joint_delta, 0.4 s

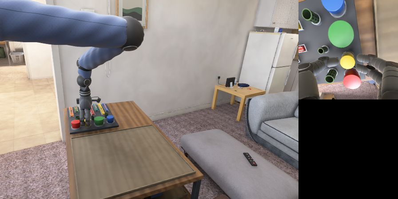R joints 88 29 -114 103 -63 -10 -56, 715 -91 49, 5 4 -100, -78 -62 -7, 45, tips 0 -36 159, 15 31 159, -15 32 160. Torso joints 797. Base. Camera -41 -923 616, 82 45 -35, 49 -87 5

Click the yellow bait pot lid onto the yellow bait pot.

R516499508508481514510510t500496506i500511512m500511513 B500500500
